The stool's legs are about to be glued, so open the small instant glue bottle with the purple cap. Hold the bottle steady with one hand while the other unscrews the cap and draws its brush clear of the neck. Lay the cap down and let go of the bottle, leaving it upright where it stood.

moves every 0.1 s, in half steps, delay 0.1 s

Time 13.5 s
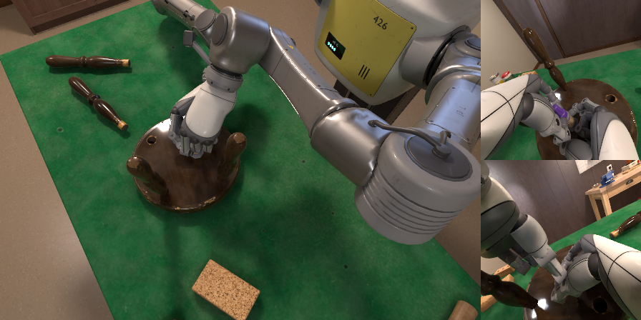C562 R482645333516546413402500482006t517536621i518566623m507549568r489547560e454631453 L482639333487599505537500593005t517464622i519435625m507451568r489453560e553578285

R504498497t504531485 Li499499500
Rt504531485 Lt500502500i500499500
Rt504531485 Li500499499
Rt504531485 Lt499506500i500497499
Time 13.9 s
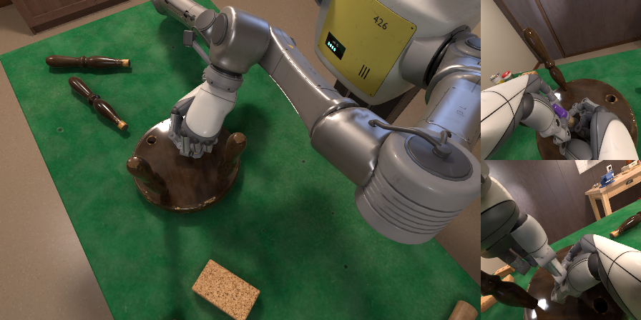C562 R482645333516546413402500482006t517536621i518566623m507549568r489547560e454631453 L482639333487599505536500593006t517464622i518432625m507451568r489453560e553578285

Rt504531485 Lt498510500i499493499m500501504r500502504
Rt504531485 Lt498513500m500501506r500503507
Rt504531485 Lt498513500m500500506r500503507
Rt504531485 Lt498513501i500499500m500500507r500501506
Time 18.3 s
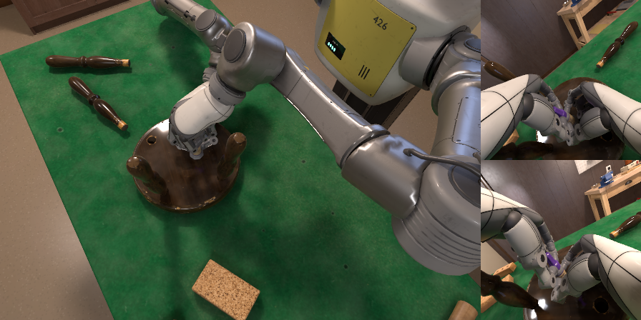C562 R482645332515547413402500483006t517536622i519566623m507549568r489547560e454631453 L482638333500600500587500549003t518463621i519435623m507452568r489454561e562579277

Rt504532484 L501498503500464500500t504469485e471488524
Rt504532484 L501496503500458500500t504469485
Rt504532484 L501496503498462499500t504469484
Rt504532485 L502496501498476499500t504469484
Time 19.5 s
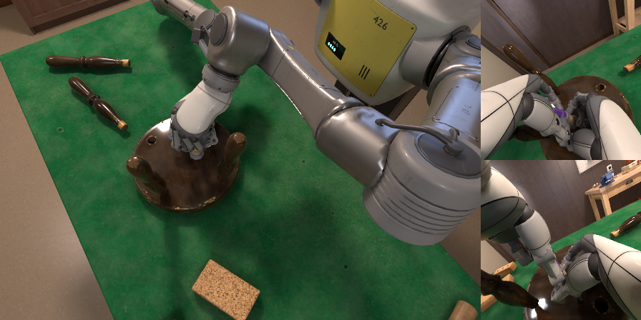C562 R482645332516547413402500482006t517536621i519566623m507549568r489547560e454630453 L482638333500600500555500583003t518463622i520436623m507451567r489454560e552575287

Rt504531485i506471481 L504496502498474499500t504469484
Rt504531485 Lt504469484
Rt504531485 Lt504468483
Rt504531485 L503498499500498500500t504468483i505528481
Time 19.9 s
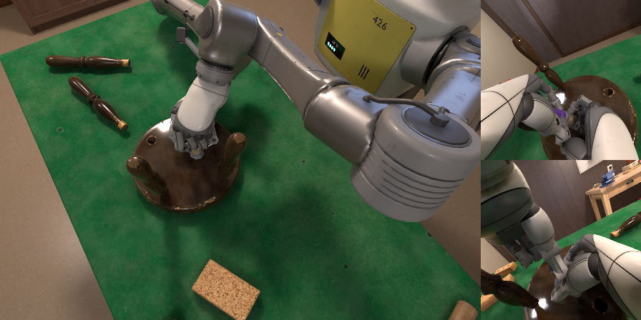C562 R482645332516547413402500482006t517536621i519566623m507549568r489547560e454631453 L482638334500600500543500590003t517463622i520436623m507451567r489454560e550572290

Rt504531485 L503498499500496500500t503471486i504526484
Rt504532485 L502498501500488500500t503476489i503522488e492492512
Rt504532485 L504498502499480502500t503479490i503519490e489476523
Rt504532485 L504498502497476501500t503481492i502517492e489468528
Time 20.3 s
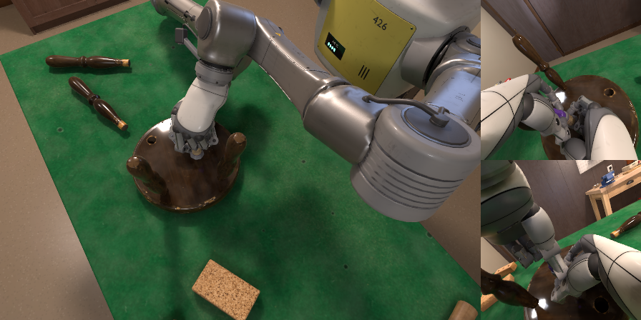C562 R482645332516547413402500482006t517536621i518566623m507549568r489547560e454631453 L482638334500600501539499592003t517463622i520436623m507451567r489454560e549570291

Rt504532485 L504496500498478499500t502482493i502515493
Rt504532484 L504498500t502483493i502514494
Rt504532484 Lt502484493i501513494
Rt504532484 Lt502484493i502512494
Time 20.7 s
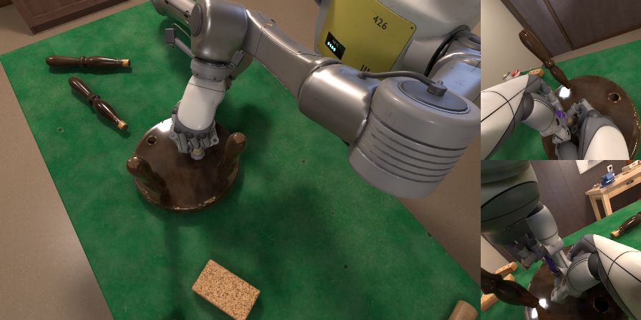C562 R482645332516547413402500482006t517535622i518566623m507549568r489547560e454631453 L482638334500600500529500596003t517463622i519436624m507451566r489454560e548568294

Rt504532485 Lt502485493
Rt504532485 Lt502485494
Rt504532485 Lt502485494i502511495
Rt504532484 Lt502485494
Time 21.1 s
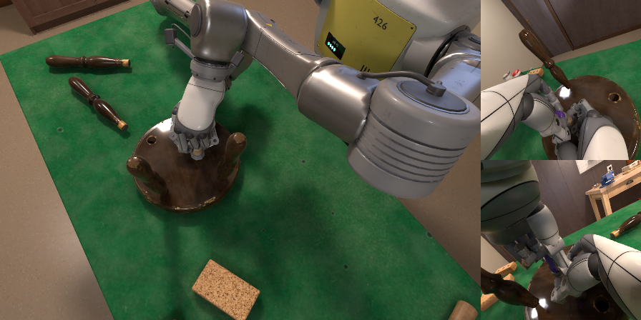C562 R482645332516547413402500482006t517535622i518566623m507549568r489547560e454631453 L482638334500600500528500596004t517463622i519436624m507451566r489454560e548567294

Rt504532484
Rt504532484
Rt504532485
Rt504532485
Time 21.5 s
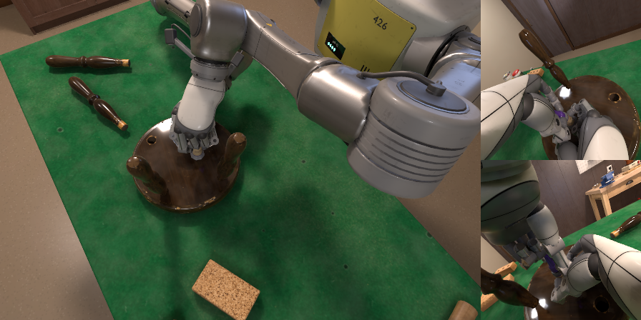C562 R482645332516547413402500482006t517535622i518566623m507549568r489547560e454631452 L482638334500600500528500596004t517463622i519436624m507451567r489454560e548567294

Rt504532484
Rt504532484
Rt504532484 Lt502488495i501509496
Rt504532484 Lt502489496i501508497
Rt504532484 Lt502490496i501507497
Rt504532484 Lt502491496i501506497
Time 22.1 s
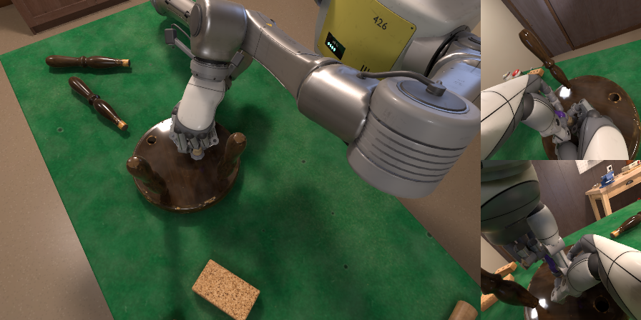C562 R482645332516547413402500482006t517535622i518566623m507549568r489547560e454631452 L482638334500600500528500596004t517463622i519436624m507451567r489454560e548567294

Rt504532485
Rt504532485 Lt502492497i500505498
Rt504532484
Rt504532484
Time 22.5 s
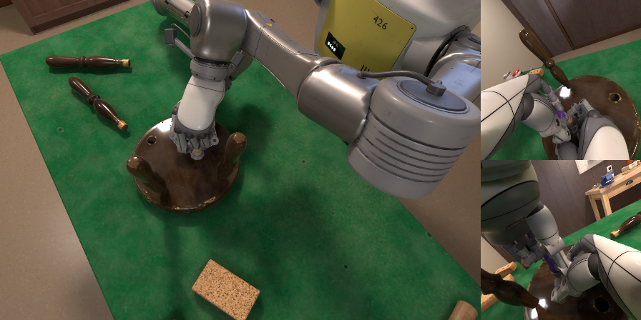C562 R482645332516547413402500482006t517535622i518566623m507549568r489547560e454631452 L482638334500600500528500596004t517464622i519436624m507451567r489454560e548567295

Rt504532484
Rt504532484i506472482 Lt502493497i500503498
Rt504532484 Lt502494498
Rt504532484 Lt502495498i500503499m500501502r500500501
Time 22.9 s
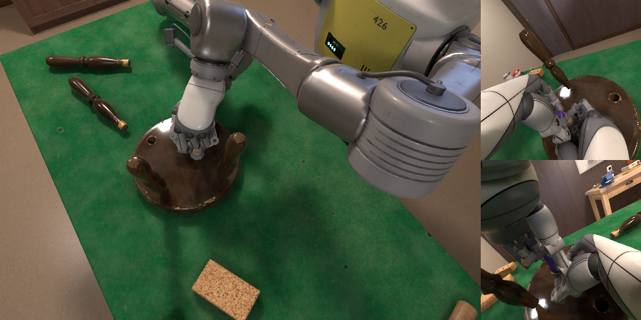C562 R482645332516547413402500482006t517535622i519566623m507549568r489547560e454631452 L482638334500600500528500596004t517463622i519435624m507451567r489454560e548567295

Rt504532484 Lt501496499
Rt504532484 Li499502499m500501503r500501502
Rt504532484 Lm500501503r500501502
Rt505532484 Lm500501504r500501502
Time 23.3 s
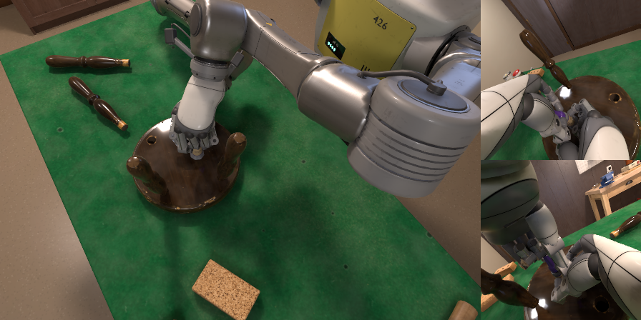C562 R482645332516547413402500482006t517535622i519566623m507549568r489547560e454631452 L482638334500600500528500596004t517464622i518434624m507452568r489455562e548567295

Rt505532484 Lt501497499
Rt505532484 Lr500500501
Rt505532484 Lt501498499i501502499m500500502
Rt505532484 Lt500499500i500501500m500500501
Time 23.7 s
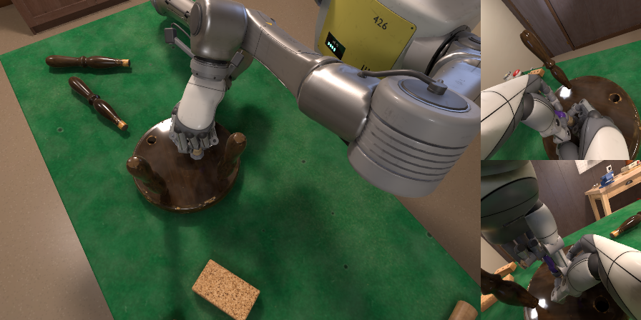C562 R482645332516547413402500482006t517535622i519566623m507549568r489547560e454631452 L482638334500600500528500596004t517464622i518434624m507452569r489455563e548567295

Rt505532484 L504502500t500501500i499500500m500499500r500500499
Rt505532484 Li499499500
Rt505532484 Lt500501500
Rt505532484 Lt500501500i500499500m500501500
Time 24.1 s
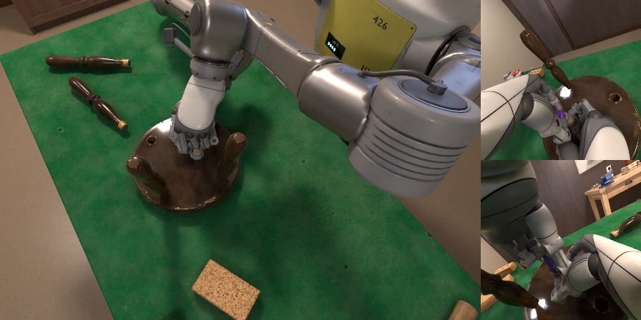C562 R482645332515547413402500483006t517535622i519566623m507549568r489547560e454631452 L482638334500600500528500596007t517465623i518432625m507451569r489455563e548567295

Rt505532484 Lt499504499i499496499
Rt505532484 Lt498509500i499493499m500501503r500501503
Rt505532484 Lt498510500m500500506r500501506
Rt505532484 Lt498511500i500497500m500501507r500501506
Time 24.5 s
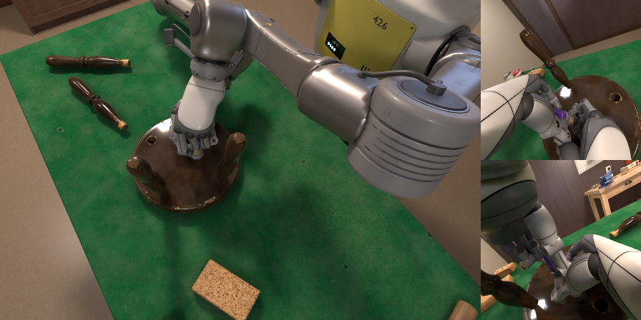C562 R482645332515547413401500483006t517536622i519566623m507549568r489547560e454631453 L482638334500600500528500596012t517468622i517426624m507452571r489456566e548567295

Rt505532484 Lt498510500m500503510r500501505
Rt505532484 Lt498511501i500501500m500502510
Rt505532484 L503500504500508500500t498511501m499499509r500500502
Rt505532484 L503500504500528500500t498511501m499497507
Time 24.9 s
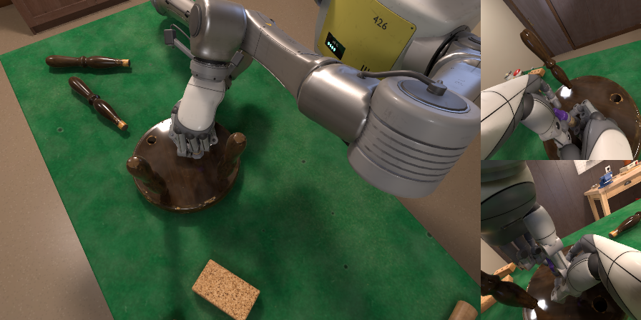C562 R482645333515547413401500483006t517536622i519566623m507549568r489547560e454631453 L482638333500600500529500596013t516470621i517426624m507455581r489457571e548567294

Rt505532484 L504500502500548500500t498511501m499497506
Rt505532484 L506500501500558500500t498511501
Rt505532484 L505500503501562503500m500499503e541512458
Rt505532484 L504500502501562503500t499504500m500499502
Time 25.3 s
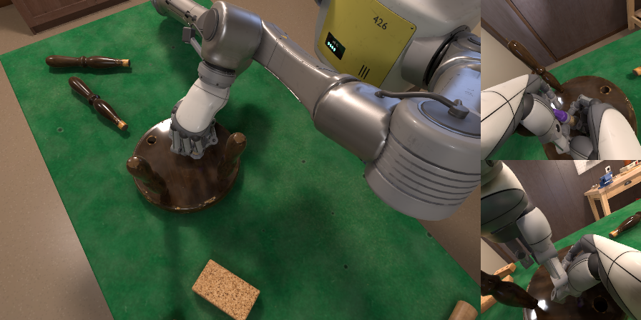C562 R482645332515546413401500483006t517536622i519566623m507549568r489547560e454631453 L482638334500600500561500579024t515480622i517425624m506453586r489456571e555569287

Rt505532484 L502500501499554502500t500500501
Rt505532484 L503500499500530500500t501494500m501500499
Rt505532484 L502500501502510501500t501492500m501500498
Rt505532484 L502498501m501501497
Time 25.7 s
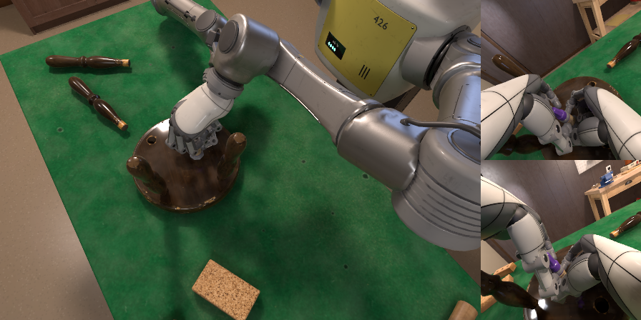C562 R482645332515547413402500483006t517536622i519566623m507549568r489547560e454631453 L482638333500600500579500562021t515476623i517426624m507452586r489456571e560571282

Rt505532484 Lm500499498
Rt505532484 L502498501500504500500t500498500i500502500m500500496
Rt505532484 L502498501500516500500i500502499
Rt505532484 L502498501500528500500t500496499i501505498m500501496r500500499
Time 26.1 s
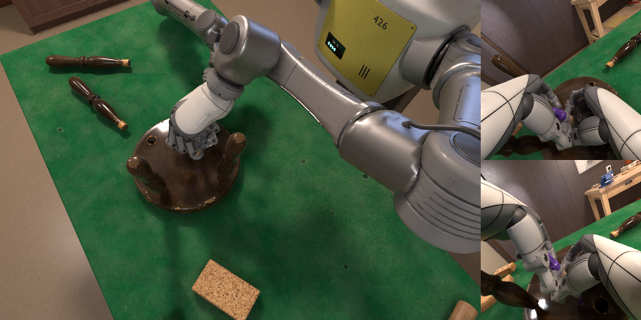C562 R482645332515547413402500483006t517536622i519566623m507549568r489547560e454631453 L482638334500600500580500560017t516472622i517427624m507452582r489456571e560571282

Rt505532483 L502498501500534500500t500499500i500500499m500501498
Rt505532483 L503498499500534500500t500499500i500499501r500500501
Rt505532484 L503498499500534500500m499500500r500500501
Rt505532484 L502498501502534501500t500498500i500501501
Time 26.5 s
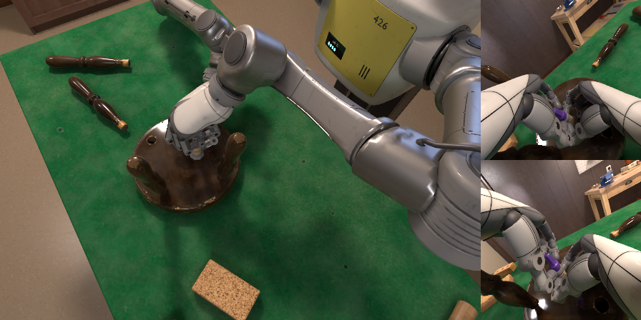C562 R482645332515547413402500483006t517536622i519566623m507549568r489547560e454631453 L482638333501600500593500536014t516471622i518428624m507453580r489456572e566574277

Rt505532484 L502498501502534501500t501495500i501505500e523508485
Rt505532483 L503496499499528502500t501495500
Rt505532483 L502496501499516502500t501495500i500506500
Rt505532483 Lt501495500i500505500
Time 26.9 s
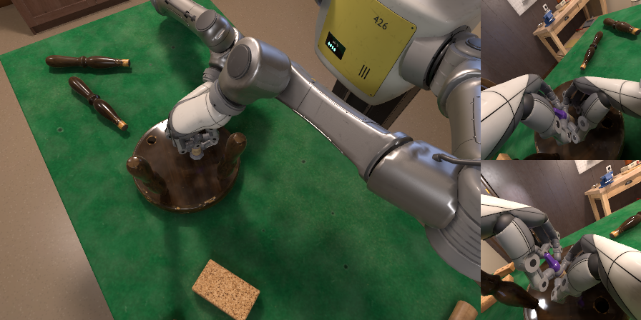C562 R482645332515547413402500483006t517536622i519566623m507549568r489547560e454631453 L482638333500600499598500518007t517466622i519432624m506453580r489456572e570575274

Rt505532483 Lt500500499i500506500
Rt505532483 Lt500497499i500503498r500500499
Rt505532483 Lt501494498i501505497m501500497r500500497
Rt505532483 Lt501494498i501504497m501500496
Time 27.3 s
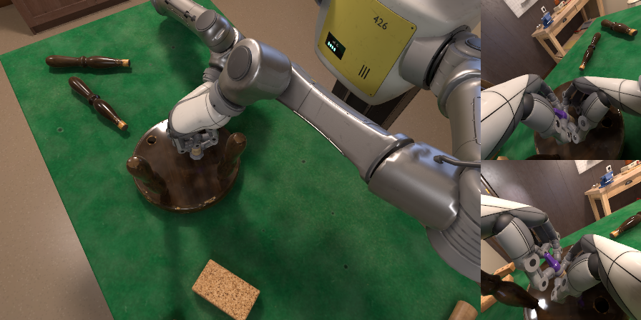C562 R482645332515547413402500483005t517536622i519566623m507549568r489547560e454631453 L482638333500600500598500518006t517466622i518434624m506453580r489456571e570575274

Rt505532483 Lr500500497
Rt505532483 Lm500500497r500500497
Rt505532483 L502498501t501491498i501508497m500500497r500500497
Rt505532483 Lt501484495i502515493m500500497r500500497
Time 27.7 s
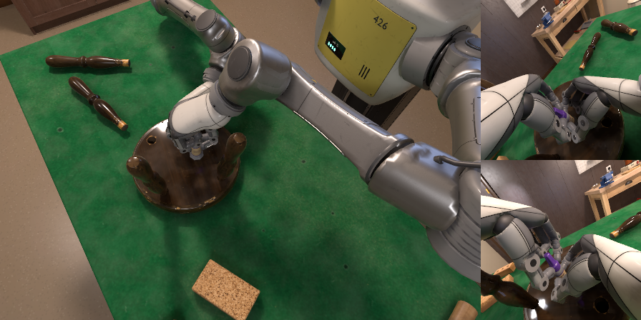C562 R482645332515547413402500483005t517536622i519566623m507549568r489547560e454631453 L482638333500600500598500518005t517465622i519434623m507452575r489456566e570575274

Rt505532483 Lt502476490i504522488m500500497r500499497
Rt505532483 Lt502476490m500500497r500499497
Rt505532483 Lt502476490m500500497r500499497
Rt505532483 Lt502477491m500500497r500499498
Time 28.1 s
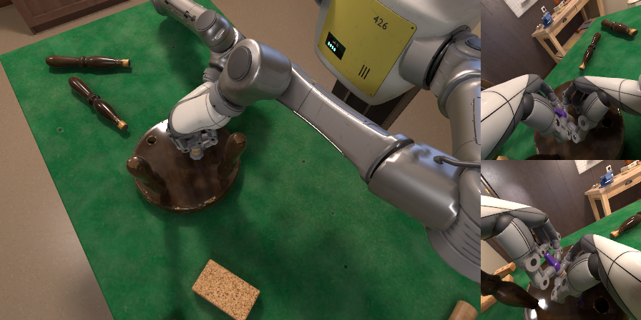C562 R482645332515547413402500483005t517536622i519566623m507549568r489547560e454631453 L482638333500600500598500518004t517463622i520435623m507452572r489455562e570575274

Rt505532483 Lt502477491m500500497r500499498
Rt505532483 Lt502477490m500499497r500499499
Rt505532483 Lt502481492i503519489r500499499
Rt505532483 Lt501484494i502516492m500499498
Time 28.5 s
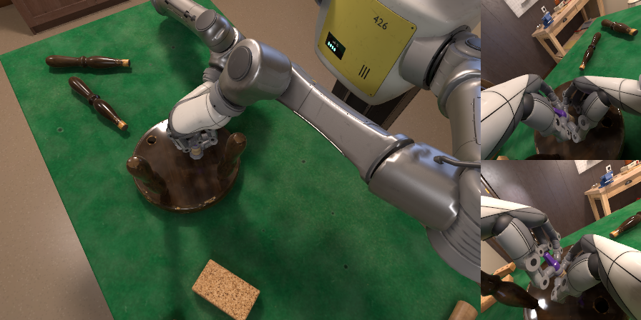C562 R482645332515547413402500483005t517536622i519566623m507549568r489547560e454631453 L482638333500600500598500518004t517463622i519435623m507451568r489454561e570575274

Rt505531483 Lt501485495i502515493m500500499
Rt505532483 Lt501485495
Rt505532483 Lt501485495
Rt505532483 Lt501485494
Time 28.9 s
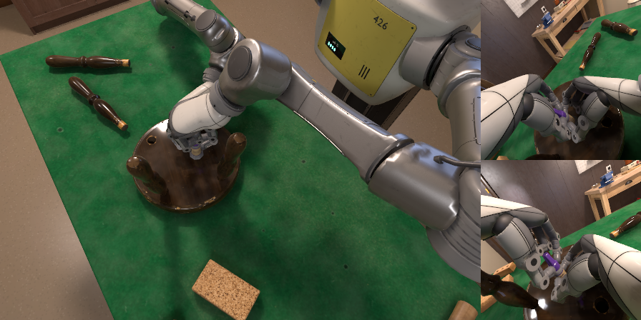C562 R482645332515547413402500483005t517536622i519566623m507549568r489547560e454631453 L482638333500600500598500518004t517463622i518435624m507451567r489454560e570575274

Rt505532483 Lt501485494
Rt505532483 Lt501485494m500500501
Rt505532483 Lt501485494
Rt505532483 Lt501485494
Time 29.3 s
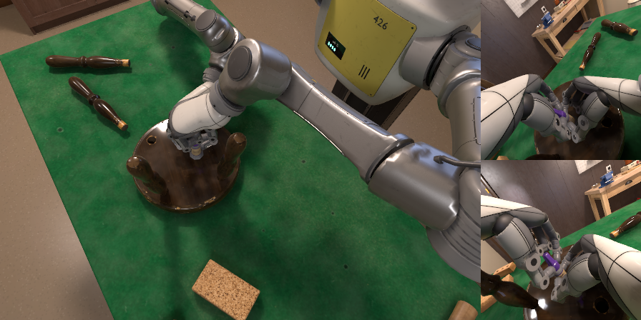C562 R482645332515547413402500483005t517536622i519566623m507549568r489547560e454631453 L482638333500600500598500518004t517463622i518435624m507451568r489454560e570575274

Rt505532483 Lt501483493i503517491
Rt505532483 Lt502480491i504520489
Rt505532483 Lt502477490i505522487
Rt505532483 L502498501500498500500t502477490
